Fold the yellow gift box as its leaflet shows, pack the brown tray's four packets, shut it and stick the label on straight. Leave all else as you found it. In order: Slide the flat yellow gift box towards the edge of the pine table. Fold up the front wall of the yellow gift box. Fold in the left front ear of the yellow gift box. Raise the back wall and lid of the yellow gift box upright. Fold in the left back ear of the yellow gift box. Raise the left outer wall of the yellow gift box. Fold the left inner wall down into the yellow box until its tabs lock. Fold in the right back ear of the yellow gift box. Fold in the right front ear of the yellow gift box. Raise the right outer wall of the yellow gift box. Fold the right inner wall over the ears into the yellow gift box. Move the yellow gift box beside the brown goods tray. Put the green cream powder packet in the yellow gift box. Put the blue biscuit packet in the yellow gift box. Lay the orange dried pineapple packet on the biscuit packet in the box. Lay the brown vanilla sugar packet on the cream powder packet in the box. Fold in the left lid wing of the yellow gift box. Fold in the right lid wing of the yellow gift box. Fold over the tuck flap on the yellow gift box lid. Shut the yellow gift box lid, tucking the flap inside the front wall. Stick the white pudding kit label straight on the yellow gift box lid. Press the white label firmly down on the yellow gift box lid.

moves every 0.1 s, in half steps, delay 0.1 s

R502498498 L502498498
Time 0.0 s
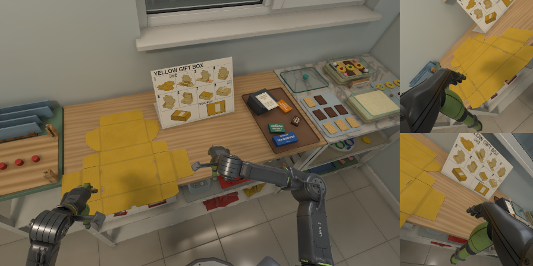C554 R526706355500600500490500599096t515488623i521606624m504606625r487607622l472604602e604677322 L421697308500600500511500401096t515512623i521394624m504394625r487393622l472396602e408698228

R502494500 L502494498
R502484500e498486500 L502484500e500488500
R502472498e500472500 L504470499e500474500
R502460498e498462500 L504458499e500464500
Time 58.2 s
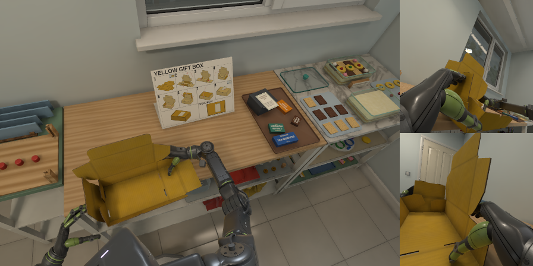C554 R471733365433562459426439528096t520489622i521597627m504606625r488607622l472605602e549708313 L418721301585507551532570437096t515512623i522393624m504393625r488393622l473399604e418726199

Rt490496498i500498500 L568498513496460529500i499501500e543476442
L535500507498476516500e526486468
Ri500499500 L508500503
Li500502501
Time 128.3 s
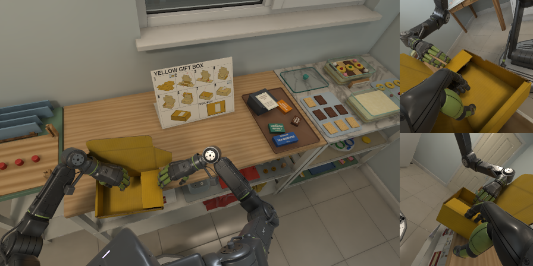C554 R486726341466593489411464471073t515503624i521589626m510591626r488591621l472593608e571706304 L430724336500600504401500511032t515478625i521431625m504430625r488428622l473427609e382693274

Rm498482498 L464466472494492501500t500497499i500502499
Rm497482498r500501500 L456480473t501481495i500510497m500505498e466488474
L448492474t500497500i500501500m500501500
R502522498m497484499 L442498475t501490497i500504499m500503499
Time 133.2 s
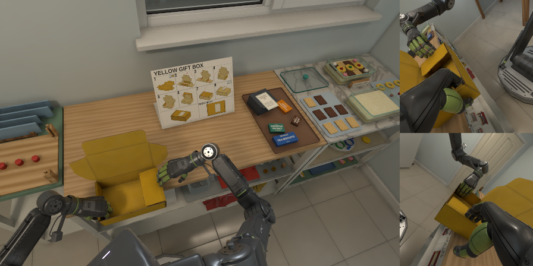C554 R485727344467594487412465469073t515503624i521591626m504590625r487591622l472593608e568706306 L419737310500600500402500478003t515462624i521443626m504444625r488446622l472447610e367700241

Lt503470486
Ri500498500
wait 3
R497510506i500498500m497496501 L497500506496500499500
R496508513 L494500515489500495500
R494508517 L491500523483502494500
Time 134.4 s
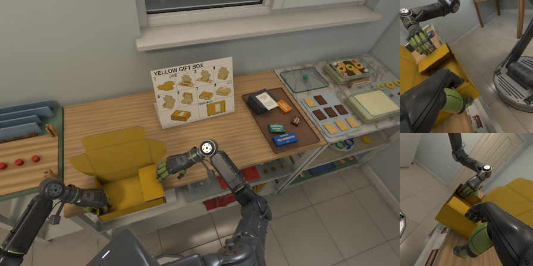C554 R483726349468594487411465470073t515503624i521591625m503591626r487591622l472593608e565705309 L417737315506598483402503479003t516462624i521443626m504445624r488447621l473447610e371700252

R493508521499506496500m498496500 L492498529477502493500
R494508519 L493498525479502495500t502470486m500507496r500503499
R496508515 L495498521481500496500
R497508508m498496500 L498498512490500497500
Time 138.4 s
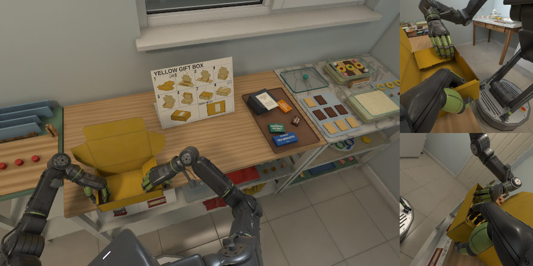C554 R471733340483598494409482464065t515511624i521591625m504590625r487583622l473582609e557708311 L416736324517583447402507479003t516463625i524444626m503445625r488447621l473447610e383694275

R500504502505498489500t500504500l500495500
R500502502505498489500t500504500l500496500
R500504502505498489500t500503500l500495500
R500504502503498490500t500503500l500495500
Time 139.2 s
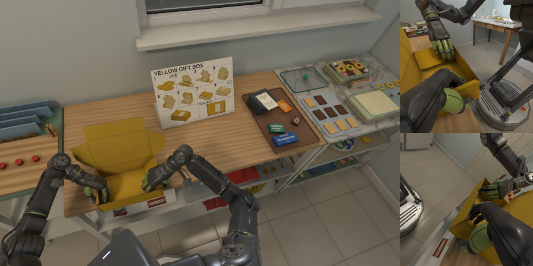C554 R472735340496600498408496460058t515517624i521591625m504590625r487585622l472573609e555705314 L416736324517583447402507479003t516463625i524444626m503445625r488447621l473447610e383694275

R506506503501500496500m500498500
R506506503t500503500i499495500m500498500r500499500l500501500
R506506503501498496500t500502500m500498500l499500500
R508506503t500502500i500495500m500498500
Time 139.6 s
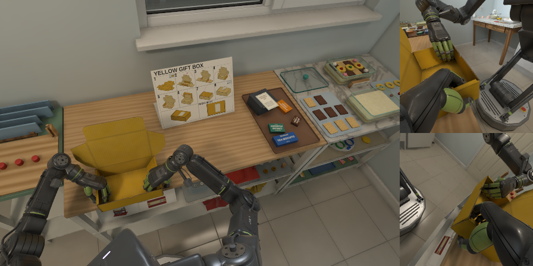C554 R473736341498600499408498460049t515523624i521587626m504587625r487584622l473585609e555705315 L416736324517583447402507479003t516463625i524444626m503445625r488447621l473447610e383694275

R508504503502500498500t500502500i500495500m500498500r500499500l500501500
R506502501t500502500m500498500
R504502501t500502500m500498500
R504502501t500503500i500495500m500498500r500499500
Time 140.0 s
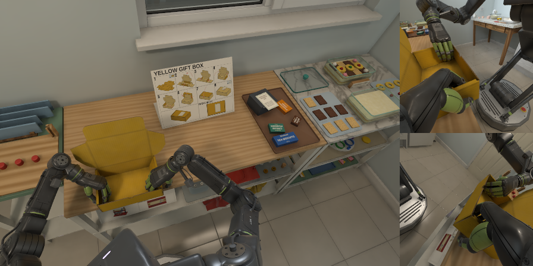C554 R475737341500600500408500460045t516525624i521585626m504585625r487583622l472586609e556705314 L416736324517583447402507479003t516463625i524443626m503445625r488447621l473447610e383694275

R504502501t500504499i500494500m500498500
R502502502t500505499i500493500m500497500r500499500
Rt500505499i500492500m500497500r500498500
Rt500505499i500491499
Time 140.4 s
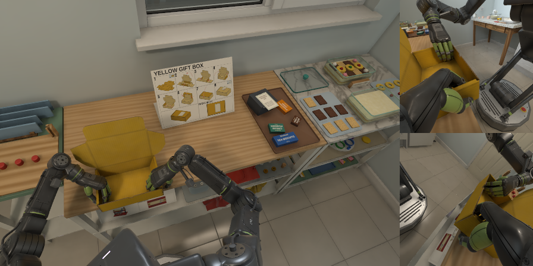C554 R475738342500600500408500460038t516530623i521584626m504583625r487582622l472586609e556705314 L416736324517583447402507479003t516463624i524443626m503445625r488447621l473447610e383694275

R502502500t500506499i500490499m500496499r500498500
Rt500506498i500490499r500498500
Rt500506498i500489499m500496499r500498500 L497516492
Rt501505499i500488499m500495500r500497500
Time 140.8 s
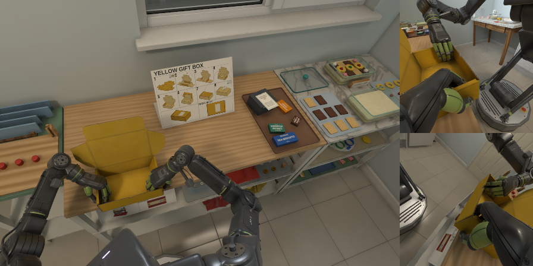C554 R475738341500600500408500460029t516537621i521582625m504581625r487579622l472586609e556705314 L416736324517583447402507479003t516462624i524443626m503445625r488447621l473447610e383694275

Rt501505499i500488499
Rt501506499i500488499m500495500r500497499
Rt501507497i500487498m500495499r500497499
Rt501509497i500486498m500494499
R506502501t501510496i500485498r500498500
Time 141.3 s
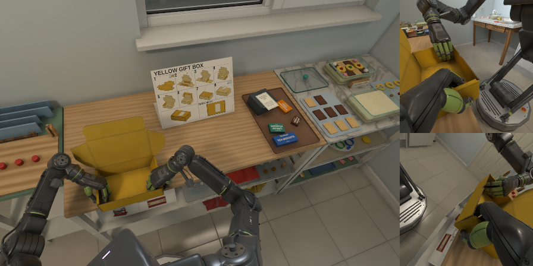C554 R475738341500600500408500460025t516539621i520579625m504578625r487576621l472586609e556705314 L416736324517583447402507479003t516462624i524443626m503445625r488447621l473447610e383694275

R508502503t501511496i500485498m500494499
R510502503t501512496i500484498m500493499r500498500
R510504503t501512495i500483497r500497500
Rt501512495i500482497m500492498l500499500
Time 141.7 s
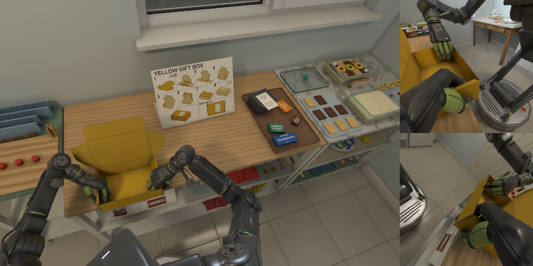C554 R476738342499600500409499460023t516541621i520580625m504578625r487576621l472586609e557705314 L416736324517583447402507479003t516462624i524443626m503445625r488447621l473447610e383694275

Rt502513494i500481497
Rt502514494m501491498r501496499
R508502503t502515493i500480496l500499500
Rt502516493i500480496m500491498r500496499
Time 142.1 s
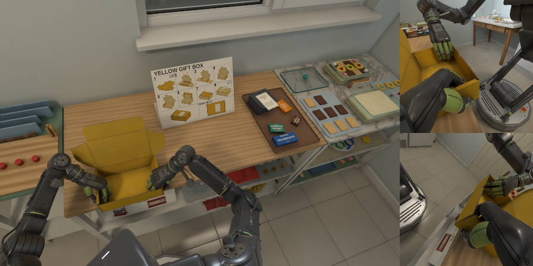C554 R476738342499600500409499460021t516542621i520578625m504577625r488574621l472585609e557705314 L416736324517583447402507479003t516462624i524443626m503445625r488447621l473447610e383694275

Rt502516492i500480496m500491498
Rt502517492i500480496r500497500l500499500
Rt503518491i500480496m500492498r500497500
R506502501t503518491m500492498r500497500
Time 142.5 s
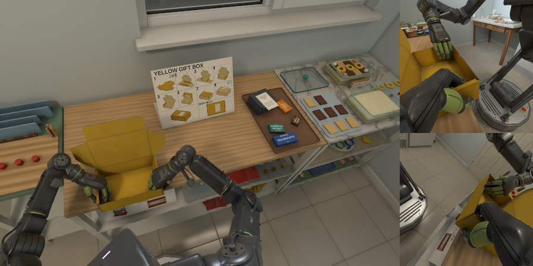C554 R476738342499600500408499460014t515545620i520574625m504573624r488571621l473584610e557705314 L416736324517583447402507479003t516462624i524443626m503445625r488447621l473447610e383694275

R506502501t503519490i500481495m500492498r500497500l500499500
R506502503t504519490i500481495m500492498r500496500
R506500503t504519490i500481495m500493498
Rt503516492i499483496r500497500l500499500
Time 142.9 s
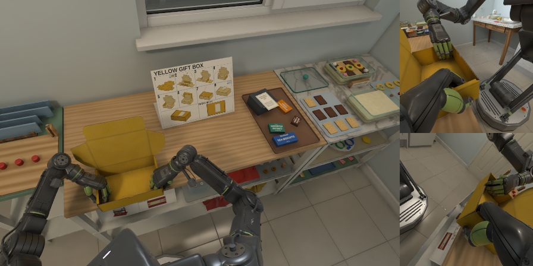C554 R477738342500600500408500460004t516550618i521569624m504568623r488568621l473582610e558705314 L416736324517583447402507479003t516462624i524443626m503445625r488447621l473447610e383694275

R502500500t504518490i499480494m501493498r500496499
Rt504519489i499479493m501491498
Rt504520488r501496499l500499500
R500500502496500497500t504518490i500480494m500492498
R498500502481500492500t504517491
R496498503470500490500t503517491i499481494
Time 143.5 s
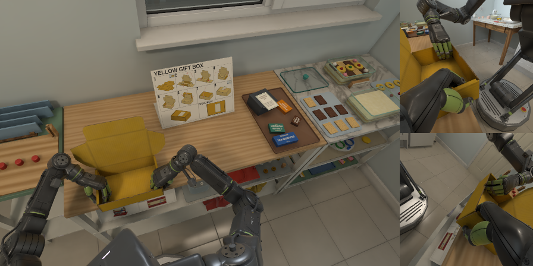C554 R477738342500600498408500460004t516550619i521569625m504568624r488566621l473581610e557705314 L416736324517583447402507479003t516462624i524443626m503445625r488447621l473447610e383694275

R494498503466500488500t503517491i499482495r500498500
R492498503464500487500
R490498503464500487500i500483495m500494498
R490498501466500488500r500498500
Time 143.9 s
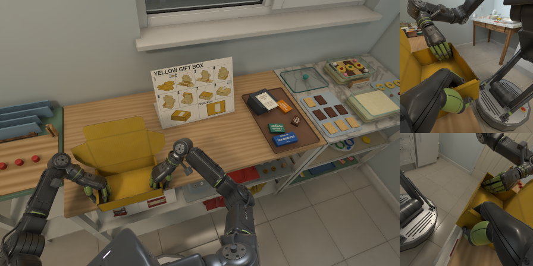C554 R477738342508596474408497460004t516548620i521567625m504566624r488565621l473581610e549703319 L416735324517583446402507479003t516462624i524443626m503445625r488447621l473447610e383694275

R494500501475500491500
R496504501479500493500t502522488i499486495m500496499
R496508503477502493500t503524487
R498512502475502491500
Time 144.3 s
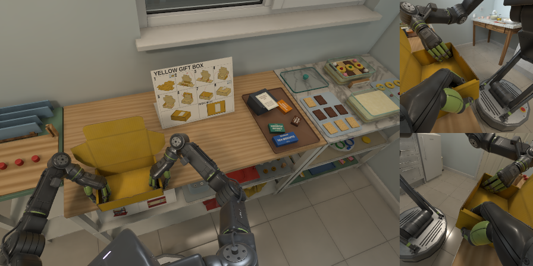C554 R476737342514590458409495460004t516545622i521564625m504564623r488563621l472581610e541701322 L416735324517582446402507479003t516462624i524443626m503445625r488447621l473447610e384694275

R498516502472504489500t504526486i500488497r500497499
R501518504468504488500t503525486i500486495m500497499
R501520504466506486500
R502522502468508486500r500499500
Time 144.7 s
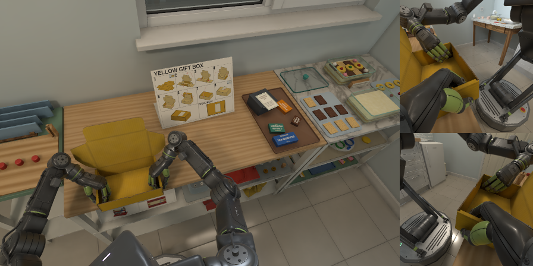C554 R475736342518585450409494458005t516542623i520562624m504562623r488561620l472581610e536699324 L416735324517582446402507479003t516462624i524443626m503445625r488447621l473447610e384694276

R504524501472508489500
R506526501
Rr500499500
hold
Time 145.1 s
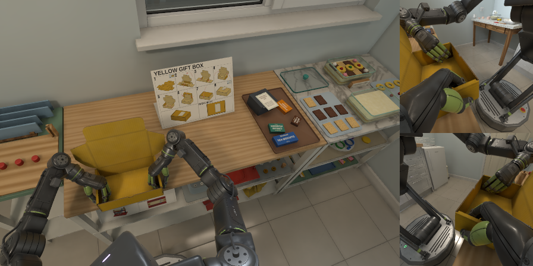C554 R475736342519583447410494458005t516541623i520561624m504561622r488560620l472581610e533698325 L416735324517582446402507479003t516462624i524443626m503445625r488447621l472447610e384694276

R506524501t502518492i500493498 L499516492490500499500t503467483i496520491m501508496r500504498
R506520501481510492500t500503499i500499500m500499500r500501500 L501510490504500503500t504466483
R506516499485510494500t500498500i500502500m500502500r500503500l500502500 L500506488519498506500
Rt500497500i500504500m500504500r500505500l500503500 L501502490527498509500t504467483e464508452
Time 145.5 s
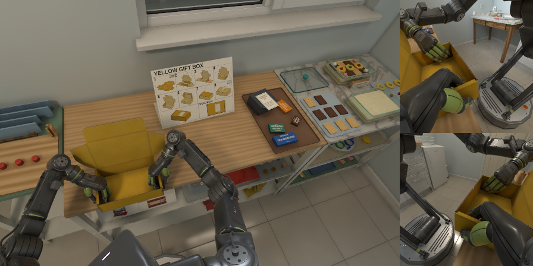C554 R475736342518584448409494458007t516539624i520561624m504560622r488560620l472581610e534698325 L416736323515586451402506480003t515462624i520443626m503444625r487446621l472447610e382695273

Rt500490500i500509501m500509501r500509501l500507500 L501498490532498510500
Rt500472499i500521501m500518502r500518501l500514497 L501498492534500512500
Rt500463500i500529501m500525503r500525502l501515494 L499498492536500511500
R508512499t499473500i501521500m500521502l500514494 L499498492536500511500
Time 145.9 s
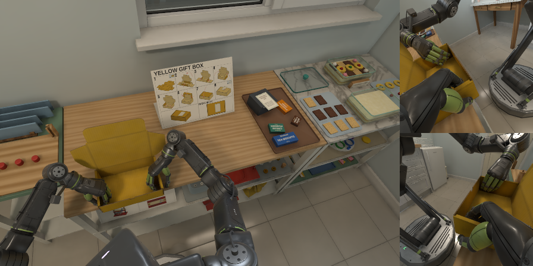C554 R475736342518582446409494459042t516520624i520578625m504575624r488575621l472593608e534698324 L416736323508596474402503481003t515461624i519442626m504444625r487446621l472447610e375697263

R508502499496506499500t499488500i501509500m500513500r500513500l500507496 L499498494532498510500i500522490m501511494
R510478497515504504500l499504498 L499500496519498506500
R509448495532504510500l499500500e560498494 L499500496506500503500
R507422489538504513500l499498501 Li496519492m501509496
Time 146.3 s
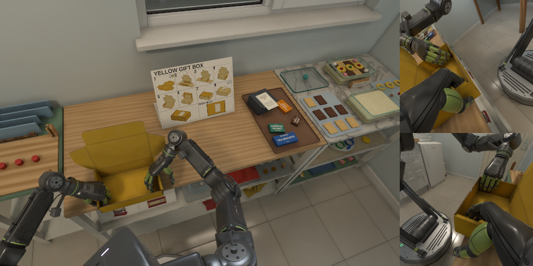C554 R475733342516587454409496460078t515501624i521593626m504593625r488593622l473600605e538699324 L415737323503600491402501480003t518462624i524443626m504445625r487447621l472447610e371698255

R504412487540502515500l500495502
R502410488540500515500r500501500
R508422503536510509500 L500494500t501468483i498521491
R523448535523538505500 L500486500
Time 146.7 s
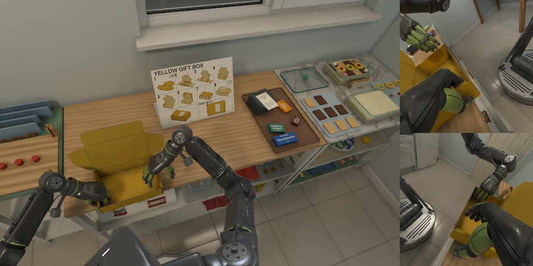C554 R476715342506598483408498461078t515501624i521593626m504593625r488594622l473592608e550696323 L416736322503600491402501481003t518461624i521442626m504445625r487447621l472447610e371698254

R534468560515562504500 L500478500
R539476568512570502500 L502476500
R539476566512570502500 L499478504502500500500
R537476568512570502500 L486486514503498496500
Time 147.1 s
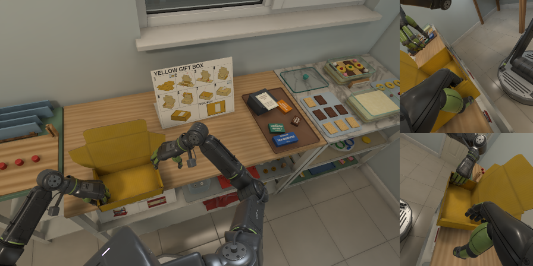C554 R483708355499600494400499505078t515501624i521593626m504593625r488594622l473591608e561693321 L416732323503600491402501481003t518461624i521442626m504445625r487447621l472447610e370697255

R541480567510568503500 L477494521503498492500t500469484m500509495
R555482565506570501500 L473498526505498489500
R567486564502570500500 L473496528505500489500
R573486565500570500500 L475496525505500489500
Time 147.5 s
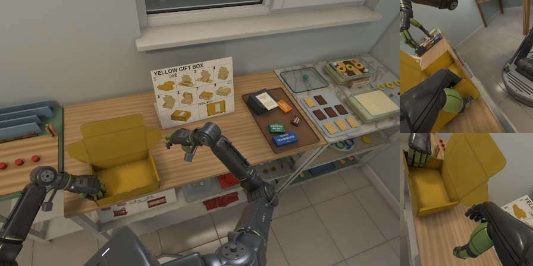C554 R494704371497600502417497555078t515501624i521593626m504593625r488594622l473591608e569691318 L411731328510599494402508480002t517461624i521442626m503445625r487447621l472447610e371696257

R573488565500570500500 L481496521505500493500
R573486565500572500500 L489498509t499470485i499523490r501504499
R559488553500560500500
R532492526502532500500 L500498498t499470485i500524489
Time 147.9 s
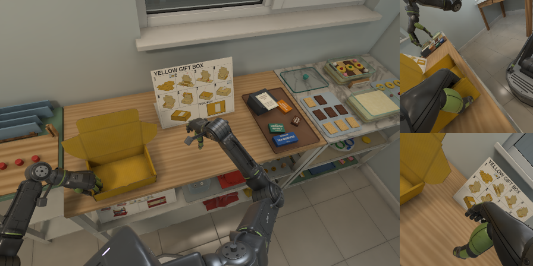C554 R509702385498600503456497590078t515501624i521593626m504593625r488594622l473591608e572689318 L408731332514599496403513480002t517460624i517441626m503445625r487448621l472447610e372695259

L500498498500498498500i503526488
hold
Lt496469484i498521490r501505498l500501499
hold
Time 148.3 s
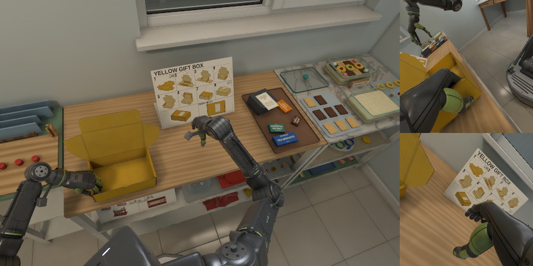C554 R512701387498600503464496593078t515501624i521593626m504593625r488594622l473591608e572688318 L407731332514599495403513479002t518461624i523442626m503445625r487447622l472447610e372695259

Li497520491
R501498496 L502496498
L501496496t495469484i495518492l501502500
Li493515494l502502499
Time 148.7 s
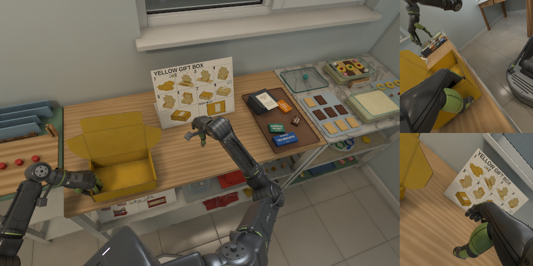C554 R512701387499600503463496593078t515501624i521593626m504593625r488594622l473591608e572688318 L408731332514599495403513479003t518462624i527443626m503445625r487447622l472447609e372695259

Li493516493r501506497
Li496520491
Li498522490l501500500
L500496498 B500497500
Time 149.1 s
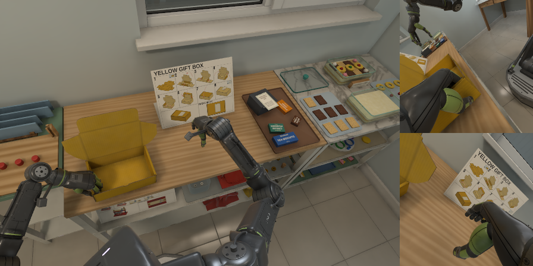C554 R512701387499600503463496593078t515501624i521593626m504593625r488594622l473591608e573688318 L408731331514599495403513479003t517461624i524441626m503445625r487448622l473448609e372695259

Li495520491 B501491500
R502498498 B501484500
B502477500
Lt499470485i501525489l499501500 B502470499
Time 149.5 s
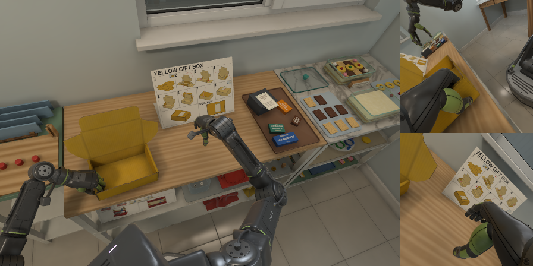C554 R516701389499600504463496593078t515501624i521593626m504593625r488594622l473591608e576688319 L411731333515599495403513479003t515461624i517441626m503445625r488448621l474448609e375695260

Lt499470485i503526488r501503498 B503464499
Lt498470485i501525489 B503458500
Li498521491l501502499 B504453500
B504448499
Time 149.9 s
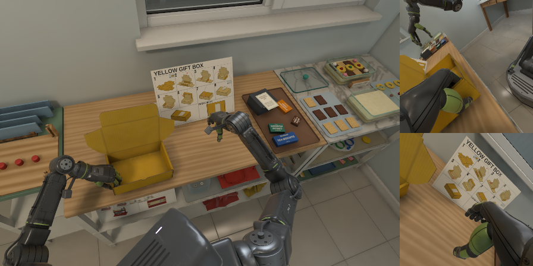C554 R532701395499600503464496593078t515501624i521593626m504593625r488594622l473591608e590688325 L427731340514599495403513480003t515461624i520442626m503445625r488447621l472448609e389695267

Li501524489r500504498 B504444499
Li503526488r500503499 B504441500
Li502525488 B505438500
Li498520491l500501500 B505435499
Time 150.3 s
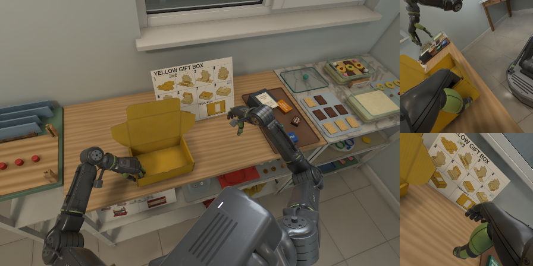C554 R555701405499600503464496593078t515501624i521593626m504593625r488594622l473591608e613688334 L451731350514599495403513480003t515462624i522442626m503445625r488447621l473448609e411695276

B505434499
Li500522490r501504498 B505433499
Li502525489l500501500 B505433500
Li499522490 B505434500
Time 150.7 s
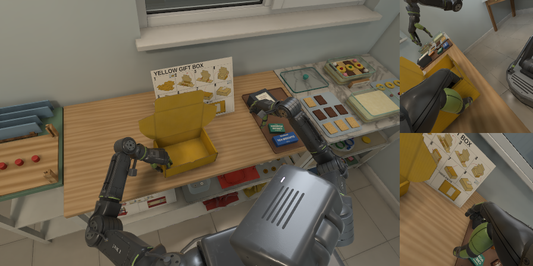C554 R583701417499600503464496593078t515501624i521593626m504593625r488594622l473591608e640688345 L478731362514599495403513480003t516462624i523442626m503445625r488447621l473448609e438695288

L500498498t498468484i496515494 B504436499
B504439499
Li495512495m501508496 B504442500
Li497519492r500504498l501501499 B505446500
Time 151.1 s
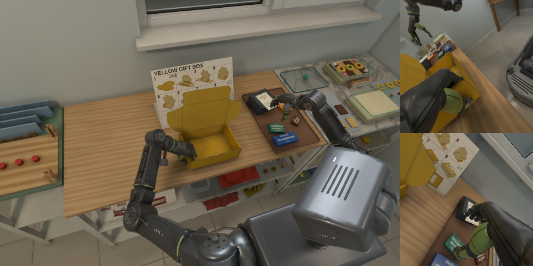C554 R609701427498600503464496593078t515501624i521593626m504593625r488594622l473591608e666688356 L504731372514599495403513480003t515462624i522442626m503445625r488447621l472448609e465695299

B504450499
B503456499
B503461500
B503467500
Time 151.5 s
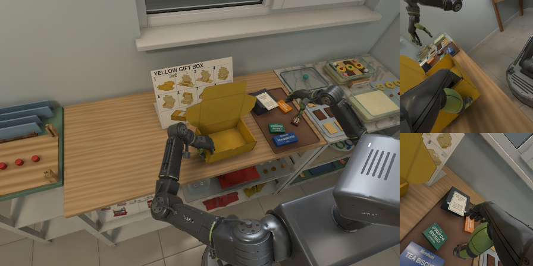C554 R629702436498600503464496593078t515501624i521593626m504593625r488594622l473591608e687688365 L524731381514599495403513480003t515461624i522441626m503445625r487447621l473448609e485695308

R497496496 B502473500
Lt499470485i498521491 B501480500
B501487500
Lt499469485i496518492
